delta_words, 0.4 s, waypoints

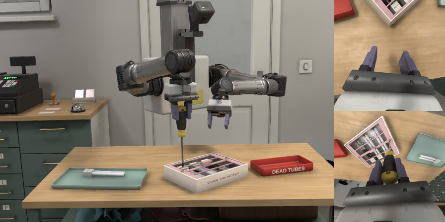R 39 261 1239, 0 100 0, -95 0 -31, 31. L 194 370 1553, -19 76 -62, -96 -1 28, 56. Base. Camera 496, -1 19 98, 100 3 0

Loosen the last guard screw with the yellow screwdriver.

R right 1 down 1 near 2 cw 50 close 10 L right 0 B500500500
